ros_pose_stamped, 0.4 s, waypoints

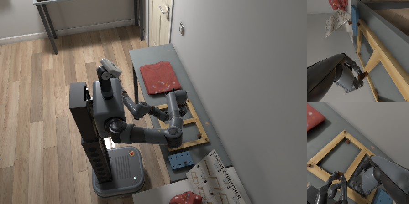R 475 19 163, -53 -5 -85, 84 8 -53, 4, tips 17 32 123, 25 61 125, 6 44 75, -13 40 67. L 438 63 100, 74 43 -52, -48 87 3, 4, tips 16 -32 124, 25 -61 125, 6 -45 64, -13 -42 57. Base. Camera 133 -909 1575, 12 60 -79, 98 -18 2
right_pose: {position: {x: 0.4750, y: 0.0188, z: 0.1632}, orientation: {x: -0.648, y: -0.709, z: 0.206, w: 0.187}}
right_gripper: {position: 0.0044}
right_thumb: {thumb_x: 0.0174, thumb_y: 0.0315, thumb_z: 0.1231}
right_index: {index_x: 0.0248, index_y: 0.0610, index_z: 0.1247}
right_middle: {middle_x: 0.0056, middle_y: 0.0438, middle_z: 0.0746}
right_ring: {ring_x: -0.0131, ring_y: 0.0402, ring_z: 0.0665}
left_pose: {position: {x: 0.4382, y: 0.0626, z: 0.1002}, orientation: {x: -0.211, y: 0.845, z: 0.135, w: 0.474}}
left_gripper: {position: 0.0044}
left_thumb: {thumb_x: 0.0161, thumb_y: -0.0318, thumb_z: 0.1235}
left_index: {index_x: 0.0247, index_y: -0.0607, index_z: 0.1250}
left_middle: {middle_x: 0.0056, middle_y: -0.0447, middle_z: 0.0638}
left_ring: {ring_x: -0.0135, ring_y: -0.0419, ring_z: 0.0565}
base: {forward: 0.0000, left: 0.0000, turn_left: 0.000}

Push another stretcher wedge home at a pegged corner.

right_pose: {position: {x: 0.4386, y: 0.0168, z: 0.1182}, orientation: {x: -0.667, y: -0.731, z: 0.104, w: 0.097}}
right_gripper: {position: 0.0048}
right_thumb: {thumb_x: 0.0173, thumb_y: 0.0316, thumb_z: 0.1232}
right_index: {index_x: 0.0245, index_y: 0.0611, index_z: 0.1247}
right_middle: {middle_x: 0.0056, middle_y: 0.0438, middle_z: 0.0747}
right_ring: {ring_x: -0.0132, ring_y: 0.0402, ring_z: 0.0667}
left_pose: {position: {x: 0.4434, y: 0.1136, z: 0.0835}, orientation: {x: -0.188, y: 0.935, z: 0.043, w: 0.297}}
left_gripper: {position: 0.0000}
left_thumb: {thumb_x: 0.0187, thumb_y: -0.0426, thumb_z: 0.1206}
left_index: {index_x: 0.0237, index_y: -0.0506, index_z: 0.1217}
left_middle: {middle_x: 0.0056, middle_y: -0.0447, middle_z: 0.0637}
left_ring: {ring_x: -0.0132, ring_y: -0.0411, ring_z: 0.0572}
